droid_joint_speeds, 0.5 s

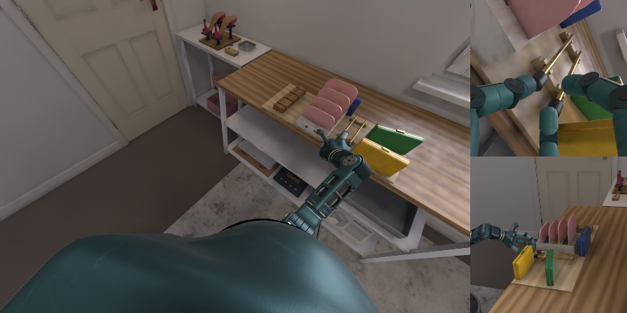R joints 22 29 88 43 -80 33, 703 -146 821, 92 -17 -34, 1 -88 47, 28, tips 0 -22 152, 20 11 153, -20 11 152. Torso joints 490. Base. Camera 94 32 1378, 50 26 -83, 45 -89 0

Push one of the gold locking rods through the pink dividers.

[0.00, 0.00, 0.01, 0.00, -0.01, 0.01, 0.81, 0.000, 0.000, 0.000, 0.000, 0.000, 0.000, 0.000, 0.000, 0.000, -0.032, 0.000, 0.000, 0.000]
